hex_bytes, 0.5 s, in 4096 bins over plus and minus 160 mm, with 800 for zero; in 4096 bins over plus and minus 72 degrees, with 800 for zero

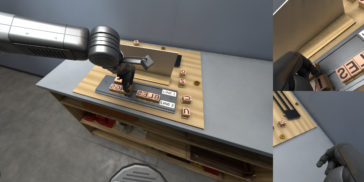R 436 164 190, 0 100 0, -5 0 100, 25, tips 15 19 124, 15 75 125, 7 43 74, -10 40 66, -22 39 59. L -41 346 305, -6 99 -15, -31 -16 -94, 14, tips 15 -28 124, 15 -68 125, 6 -45 63, -10 -42 56, -22 -41 51. Base. Head 7 42. Camera 1271, -1 77 63, 100 2 0

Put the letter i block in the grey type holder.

800800800800800800BC88008008008008008008008008008008008008008008007C47D689B800800800FFF7F480A809800800800800800800800800800800800800800800800800800
